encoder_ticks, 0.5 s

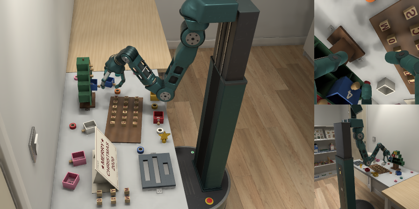R joints 13 11 135 -31 -101 -133, 448 -134 136, 34 -2 -94, -30 95 -13, 69, tips 0 -43 152, 37 21 152, -37 22 153. Torso joints 622. Base. Camera 509 1327 1228, -16 -75 -64, -98 18 4
2198,2172,3579,1696,894,529,69,0,-43,152,37,21,152,-37,22,153,622,0,0,2048

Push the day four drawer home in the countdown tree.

2205,2225,3516,1695,894,544,68,0,-43,152,36,21,153,-38,21,153,622,0,0,2048
